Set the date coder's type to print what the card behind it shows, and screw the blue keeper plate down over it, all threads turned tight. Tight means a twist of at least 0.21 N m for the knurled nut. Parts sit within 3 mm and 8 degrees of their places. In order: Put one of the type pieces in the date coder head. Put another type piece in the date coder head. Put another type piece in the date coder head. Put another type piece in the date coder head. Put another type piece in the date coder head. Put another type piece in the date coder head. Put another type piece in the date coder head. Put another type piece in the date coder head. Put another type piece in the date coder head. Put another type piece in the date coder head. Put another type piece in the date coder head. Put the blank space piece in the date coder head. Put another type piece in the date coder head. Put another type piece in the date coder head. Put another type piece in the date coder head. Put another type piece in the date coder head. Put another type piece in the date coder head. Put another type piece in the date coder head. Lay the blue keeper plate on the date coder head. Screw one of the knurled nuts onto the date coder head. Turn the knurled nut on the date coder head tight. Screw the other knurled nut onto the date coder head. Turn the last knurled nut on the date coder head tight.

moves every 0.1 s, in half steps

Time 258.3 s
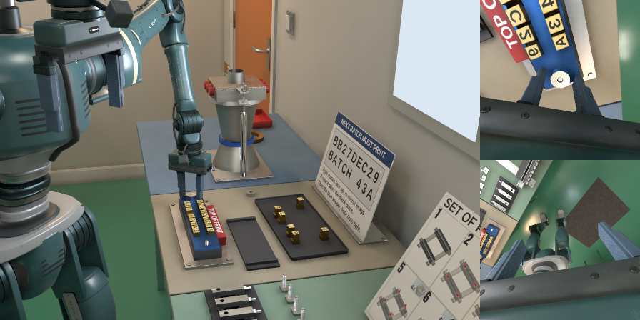C522 R449558431500600500454500411110e381515403 L466675611500600500406500533042e450549634

L500498500
L500486500
L504476502
L519478512500496500500
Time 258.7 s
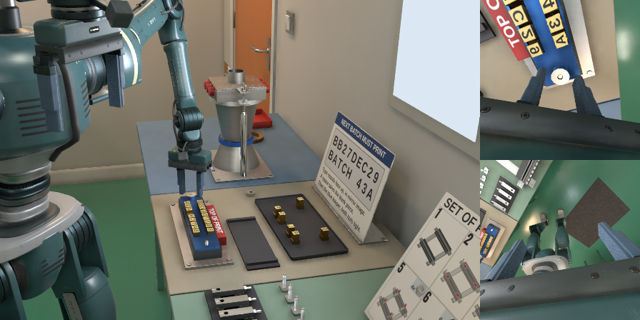C522 R449558431500600500454500411110e381515403 L466672611500600500406500534042e449546633

L537484525500490500500
L566492542500482500500
L589498557500476500500
L603500565500472500500
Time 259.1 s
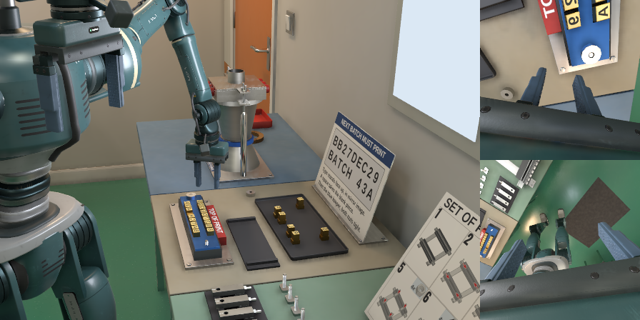C522 R449558431500600500454500411110e381515403 L480670620500600500402500521042e453545632

L609500568498470501500
L603500563497472499500
L590504556499476498500
L565520541502482499500
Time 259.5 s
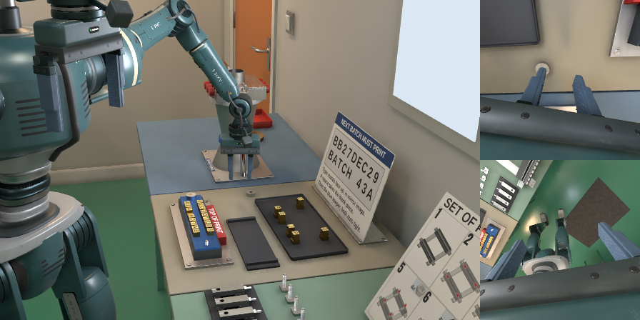C522 R449558431500600500454500411110e381515403 L502670634500600499400500501042e456555633

L538536526502488499500
L517538513
L505532504
L501518502
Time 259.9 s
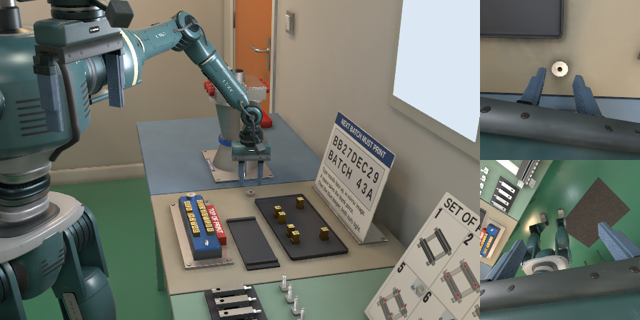C522 R449558431500600500454500411110e381515403 L508677638500600500400500495042e461564632

L498506501
hold
hold
L502510499500502500500
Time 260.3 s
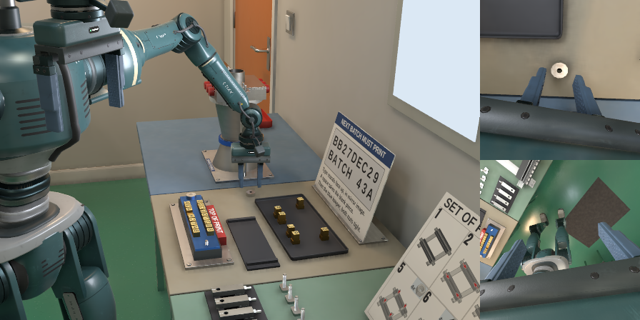C522 R449558431500600500454500411110e381515403 L507678638500600500400500496042e461564632

L502520496
L501524497
L500522500
L500518500
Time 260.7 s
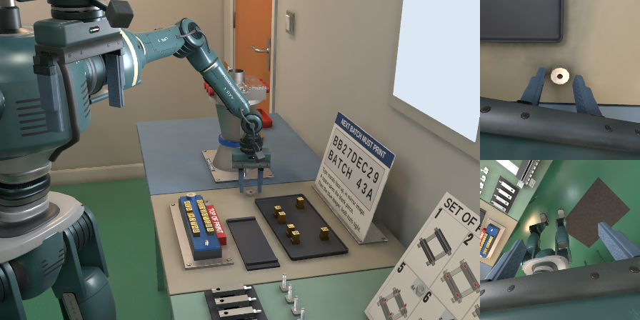C522 R449558431500600500454500411110e381515403 L508682637500600500400500497042e462568631

L500514500500500500460
L500506500500500500460
L500502500500500500463
hold
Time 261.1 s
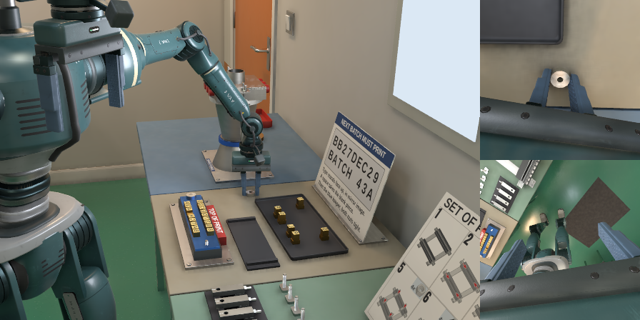C522 R449558431500600500454500411110e381515403 L508685637500600500400500496027e463569631

L500498500
L500484500
L500464500
L500442500
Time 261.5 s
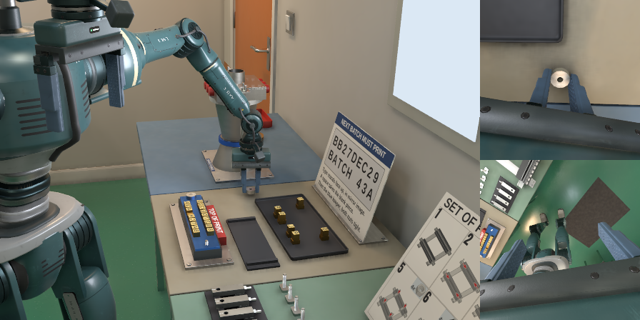C522 R449558431500600500454500411110e381515403 L508681637500600500400500496027e462566631

L498430497
L496442486500490500500
L491466468500474500500e482476506
L483486443500452500500
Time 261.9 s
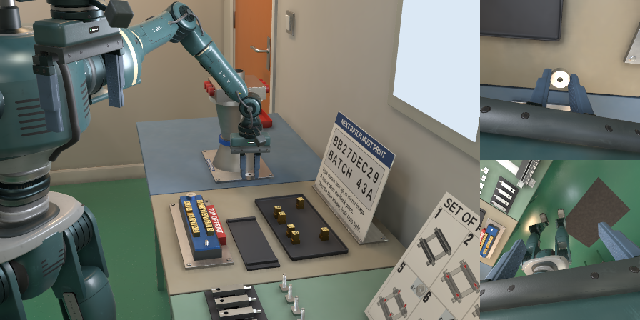C522 R449558431500600500454500411110e381515403 L507669634500600500401500487027e457557633

L475496422500434500500
L471500410498426501500
L473500409498424501500
L474500411500424500500
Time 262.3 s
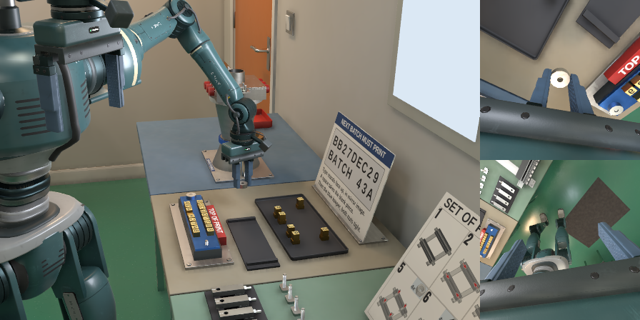C522 R449558431500600500454500411110e381515403 L501669615500600500421500439027e457554632

L473500409500422500500
L473500409500422500500
L472502408500422500500
L473500405500420500500
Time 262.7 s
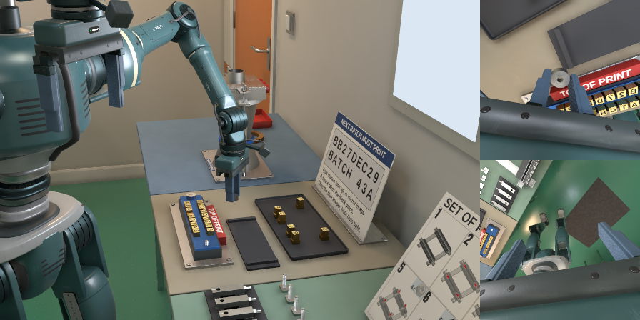C522 R449558431500600500454500411110e381515403 L495669597500600500461500408027e459558632

L470500404498416501500
L470500400500414500500
L469500395500412500500
L467502392500408500500
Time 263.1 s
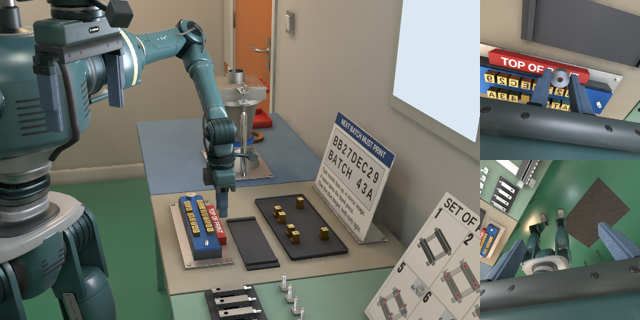C522 R449558431500600500454500411110e381515403 L489669575500600500523500403027e465570630

L468504394500408500500
L471506401500416500500
L478508427500438500500
L485510453498458501500e519540473
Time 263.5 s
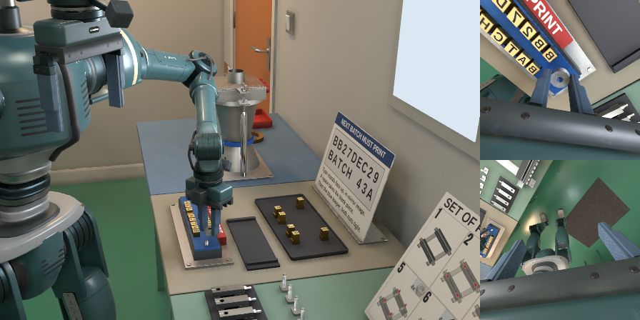C522 R449558431500600500454500411110e381515403 L481670551500600500580500439027e472589621

L492508479498480501500
L499504494500494500500
hold
hold
hold
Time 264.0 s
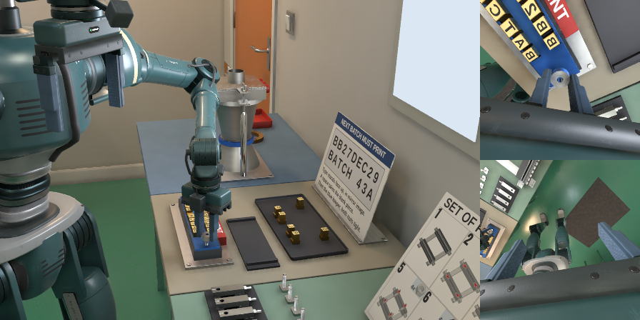C522 R449558431500600500454500411110e381515403 L480671549500600500585500447027e473591619

hold
L497504499
L497506499
L500506500
L500506500
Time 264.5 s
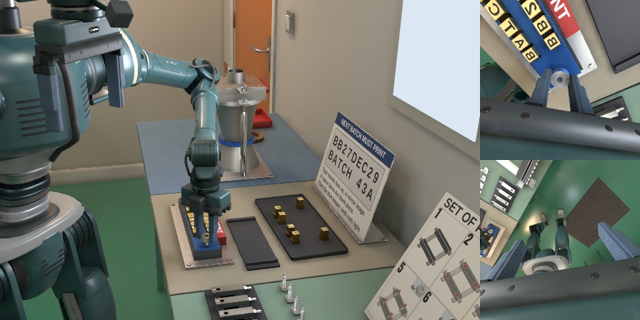C522 R449558431500600500454500411110e381515403 L480672549500600500585500447027e473592619

L500508500
L500506500
L500504500
hold
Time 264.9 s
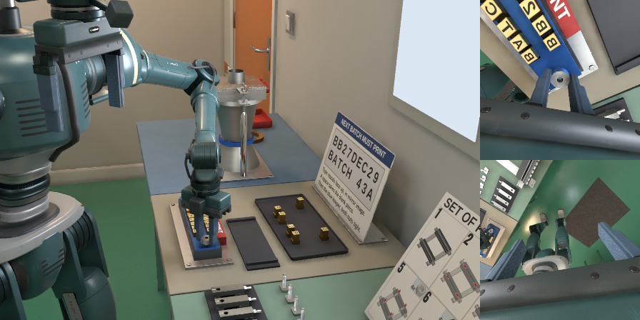C522 R449558431500600500454500411110e381515403 L480673549500600500585500447027e473592619

hold
L501502502500528500500
L501502502500562500500
L501502502500588500500
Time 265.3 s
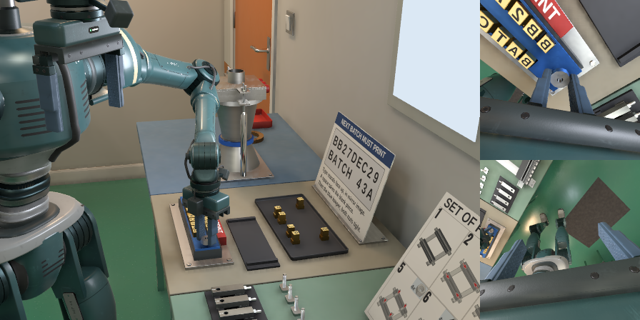C522 R449558431500600500454500411110e381515403 L480673549500600500575500434027e473592619

L501502502500606500500
L501502502500614500500
L501502502500614500500
L500502500500616500500
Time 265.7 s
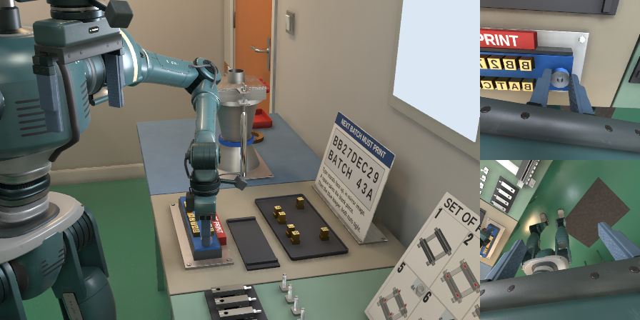C522 R449558431500600500454500411110e381515403 L480673549500600500494500400027e474591619

L500502500500616500500e509492495
L500502500500616500500
L500502500500616500500
L500502500500618500500
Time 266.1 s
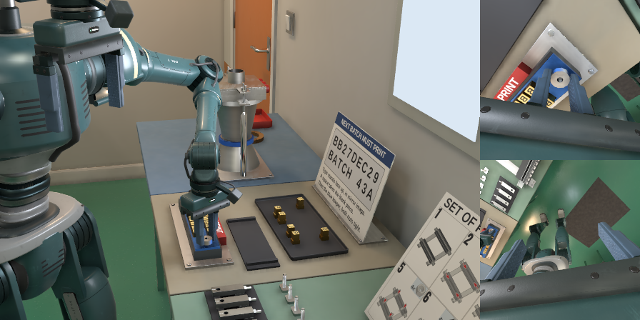C522 R449558431500600500454500411110e381515403 L480673549500600500426500433027e475589618

L500502500500618500500
L500502500500616500500
L500502500503616501500e510492494
L500502500502616499500
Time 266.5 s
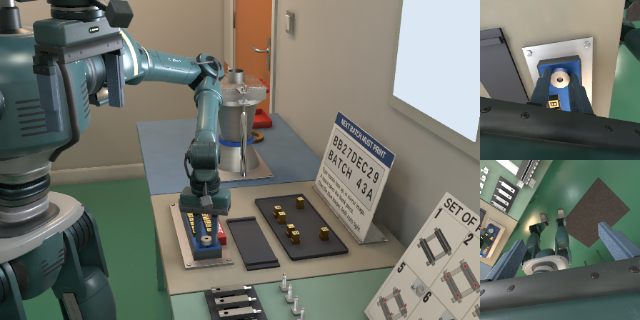C522 R449558431500600500454500411110e381515403 L480673549500600500403500526027e477588618

L500502500500616500500
L500502500501618502500
L500502500501618502500
L500502500501616502500
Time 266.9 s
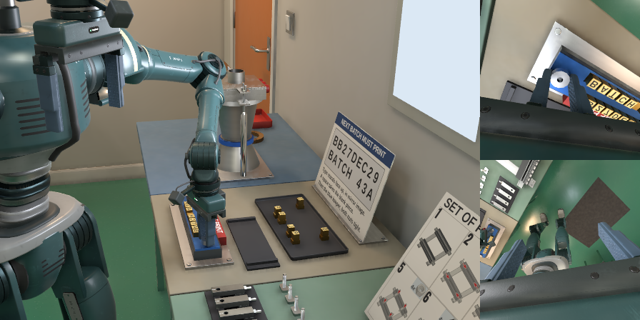C522 R449558431500600500454500411110e381515403 L480674549500600500460500592027e478587617

L500502500501616502500
L500502500501616502500
L500502500502616499500e510492494
L500502500502616499500
